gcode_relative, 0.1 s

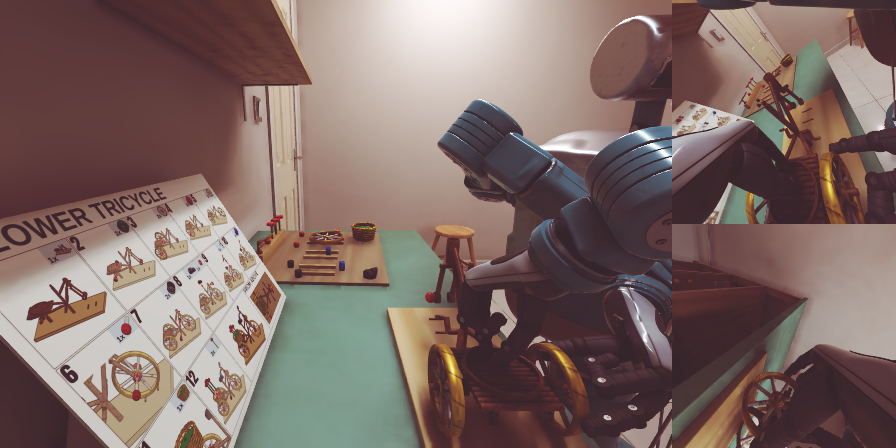R 550 -14 862, 62 -66 -41, 73 68 0, 63, tips 15 -8 124, 15 95 125, 6 46 63. L 579 -76 892, 0 -1 -100, 29 96 -1, 0, tips 15 -38 124, 16 -56 125, 6 -44 74. Base. Camera 923 10 1121, -69 -67 -25, -69 72 -1

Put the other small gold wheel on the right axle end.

T1 G91 G1 X0.0 Y0.0 Z0.0 A0.0 B0.0 C0.0 S65.8
T1 M100 (thumb) 0.0 -2.2 -0.6
T1 M100 (index) 0.0 2.1 -0.1
T2 G91 G1 X0.0 Y0.0 Z0.0 A0.0 B0.0 C0.0 S0.4
